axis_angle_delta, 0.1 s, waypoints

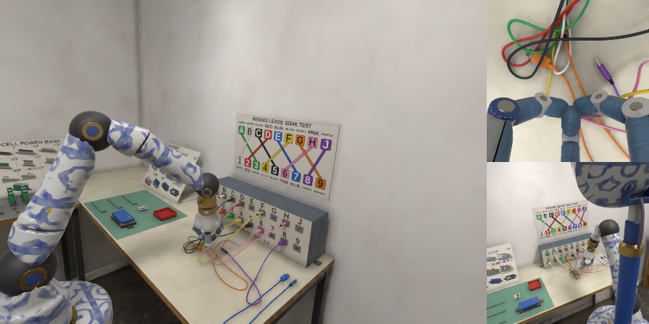R 536 -48 69, 23 23 -94, 38 -92 -14, 2, tips 0 -8 135, 11 8 136, 4 1 127. Base. Camera 30 -677 561, 70 67 -24, 70 -71 6

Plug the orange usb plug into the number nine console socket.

position: 0.8 -0.1 -0.5; rotation: -0.27 -0.12 0.96 15.7; gripper: 0.0; thumb: 0.0 0.6 -0.4; index: -0.7 -0.6 -0.6; middle: -0.4 -0.1 0.4
base: 0.0 0.0 0.0
